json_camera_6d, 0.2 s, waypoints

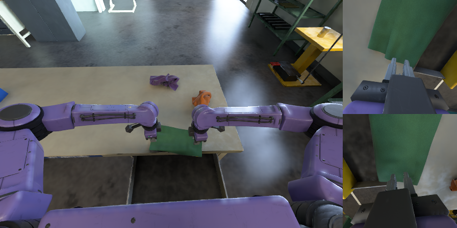R 123 131 660, 1 59 81, -10 -81 58, 22. L -92 118 664, 0 58 81, 11 81 -58, 22. Base. Head -3 54. Camera 1475, 0 -58 -81
{"right": {"position": [0.123, 0.131, 0.660], "rotation": [-0.995, 0.086, -0.053, -0.101, -0.806, 0.583], "gripper": 0.022}, "left": {"position": [-0.092, 0.118, 0.664], "rotation": [0.994, -0.088, 0.062, 0.107, 0.807, -0.580], "gripper": 0.022}, "base": [0.000, 0.000, 0.000], "head": [-0.053, 0.949]}

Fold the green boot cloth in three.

{"right": {"position": [0.106, 0.093, 0.686], "rotation": [-0.981, 0.161, -0.111, -0.196, -0.794, 0.575], "gripper": 0.022}, "left": {"position": [-0.092, 0.066, 0.701], "rotation": [0.992, -0.105, 0.074, 0.129, 0.806, -0.577], "gripper": 0.022}, "base": [0.001, 0.000, 0.000], "head": [-0.066, 0.948]}
